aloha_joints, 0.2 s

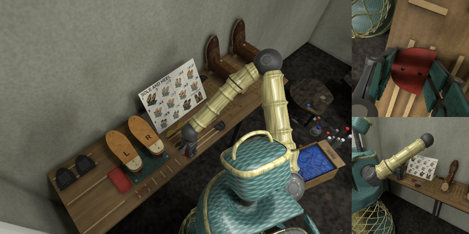R joints 123 16 53 132 -80 -50 -9, 465 40 27, -1 1 -100, 94 35 0, 52. Torso joints 612. Base. Camera -57 279 1299, 51 -17 -84, -35 -94 -3
[2.152, 0.273, 0.923, 2.302, -1.388, -0.869, -0.159, 0.47, 0.612, 0.000, 0.000, 0.000]

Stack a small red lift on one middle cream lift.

[2.182, 0.284, 0.949, 2.303, -1.336, -0.888, -0.186, 0.40, 0.612, 0.000, 0.000, 0.000]
